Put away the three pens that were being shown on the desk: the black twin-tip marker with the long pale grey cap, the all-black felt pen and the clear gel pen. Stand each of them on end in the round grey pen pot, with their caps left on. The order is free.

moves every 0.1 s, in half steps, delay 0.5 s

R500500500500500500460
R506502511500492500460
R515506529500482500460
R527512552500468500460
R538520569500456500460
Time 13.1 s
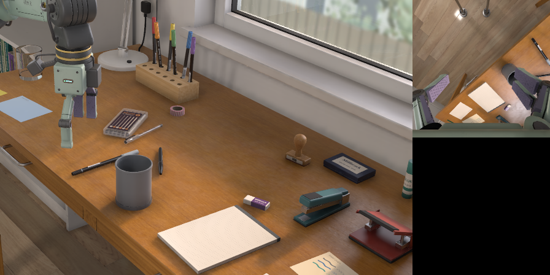C527 R446649543500600500509500600120e388610609

R545526582500446500460e472500506
R547532588500444500460e476500505
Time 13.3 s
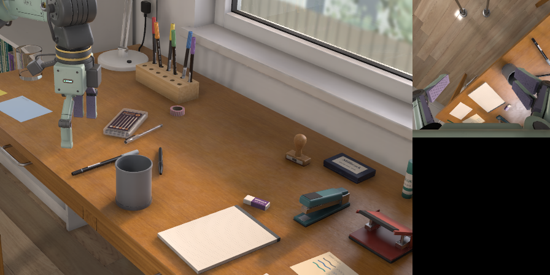C527 R446649544500600500507500600116e388610609

R547538592502442499460e484504505
R547542588502442499460e495508504
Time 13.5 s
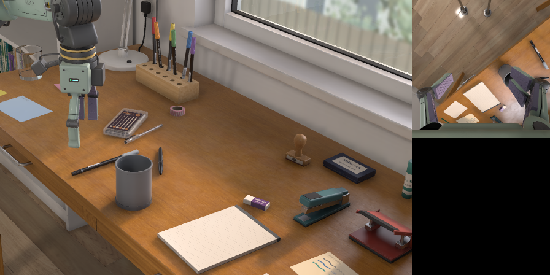C527 R450651552500600500491500600096e386610610

R548544586502440499466e500508503
R546548583502440499500e505510504
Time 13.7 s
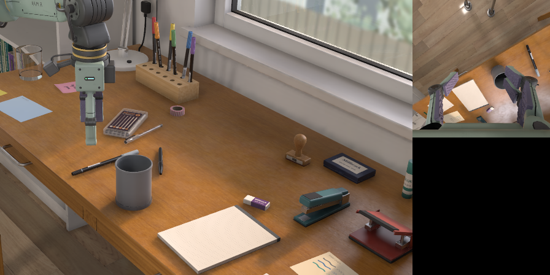C527 R454653558500600499476500597083e383611611

R545552582502442499500e511514504
R543556583502440499500e515518504
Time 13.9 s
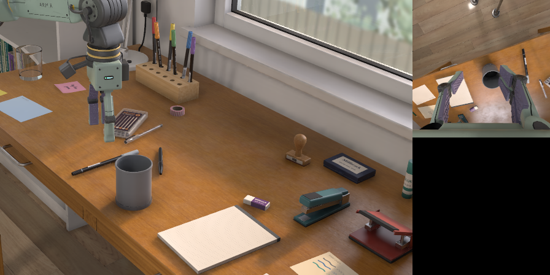C527 R460658571500600499451500587060e381611612

R542560579502442499500e518522504
R541564574502442499500e524526505
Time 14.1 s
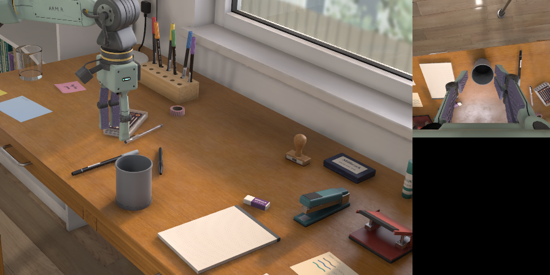C527 R465663580499600499432500574042e381613612

R540568570502442499500e525526503
R539574568502440499500
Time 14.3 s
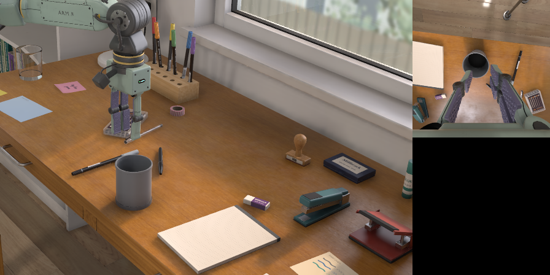C527 R470669590499600499418500557030e383614612

R532572556502450499500
R523564540502468499500
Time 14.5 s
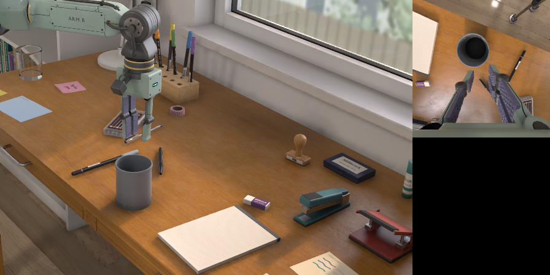C527 R474676598499600499407500537030e385617613

R515548524502482499500
R507528510
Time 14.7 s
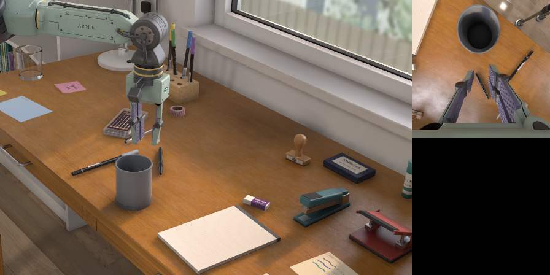C527 R477681604499600499402499521030e388620613

R501512502
R500504500
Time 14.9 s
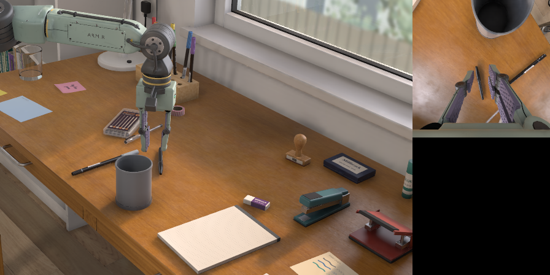C527 R481691612499600499400499499030e391624614

hold
hold
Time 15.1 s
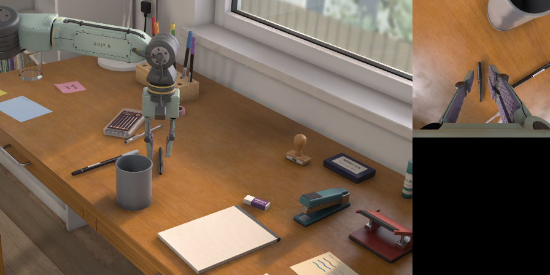C527 R482696614499600499400499493030e393627614

hold
hold
